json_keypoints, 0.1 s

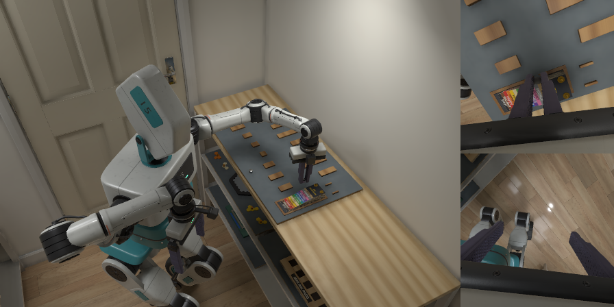R 297 -224 249, 0 0 -100, 0 -100 0, 128. L 497 344 75, -2 -1 -100, 82 57 -2, 15. Base. Camera 726 -838 1308, -31 67 -68, 92 39 -3
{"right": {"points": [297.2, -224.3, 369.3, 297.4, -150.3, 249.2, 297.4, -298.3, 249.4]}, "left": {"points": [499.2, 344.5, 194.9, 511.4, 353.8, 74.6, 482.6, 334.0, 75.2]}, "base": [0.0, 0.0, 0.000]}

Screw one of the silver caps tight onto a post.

{"right": {"points": [297.3, -224.5, 369.1, 297.4, -150.4, 249.1, 297.4, -298.4, 249.1]}, "left": {"points": [545.8, 330.6, 194.9, 556.4, 340.9, 74.9, 535.6, 319.6, 74.9]}}
